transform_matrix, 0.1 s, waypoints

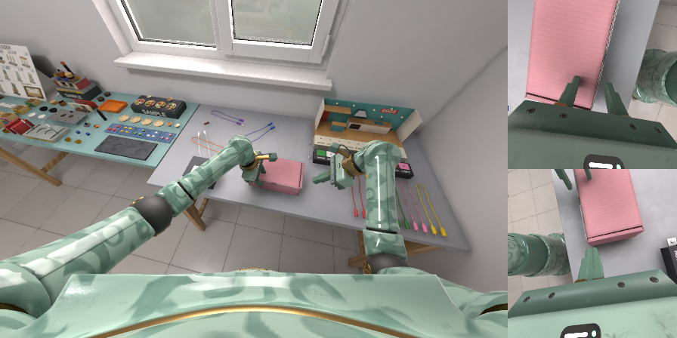R 438 -229 126, 14 53 -83, 97 -25 0, 0. L 483 -31 72, 10 -36 -93, -95 23 -19, 46. Base. Head 0 54. Camera 111 0 652, 58 0 -81, 0 -100 0
right matrix: 0.204 0.969 0.139 0.438 0.808 -0.247 0.535 -0.229 0.553 0.003 -0.834 0.126; gripper: 0.000
left matrix: -0.285 -0.954 0.098 0.483 -0.905 0.233 -0.357 -0.031 0.318 -0.191 -0.929 0.072; gripper: 0.046
base: 0.000 0.000 0.000
head: 0.001 0.950

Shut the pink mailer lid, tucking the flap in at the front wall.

right matrix: 0.212 0.968 0.136 0.439 0.808 -0.252 0.532 -0.229 0.549 -0.003 -0.836 0.125
left matrix: -0.283 -0.954 0.093 0.482 -0.905 0.234 -0.356 -0.031 0.318 -0.185 -0.930 0.068
base: 0.000 -0.001 0.000
head: 0.003 0.949
